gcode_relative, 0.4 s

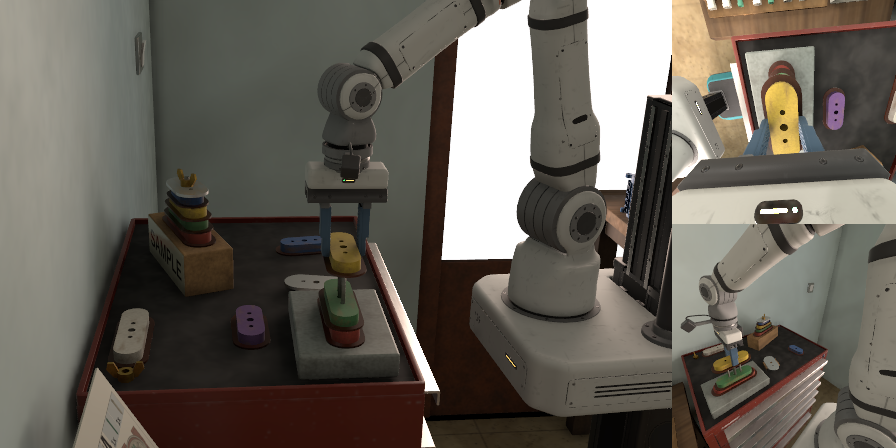R 449 116 1113, 1 0 -100, 100 -7 1, 39. Base. Camera 691 1250 1568, -19 -92 -34, -98 19 3

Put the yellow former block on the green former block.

G91 G1 X-0.2 Y0.1 Z-4.8 A0.0 B0.0 C0.0 S29.5
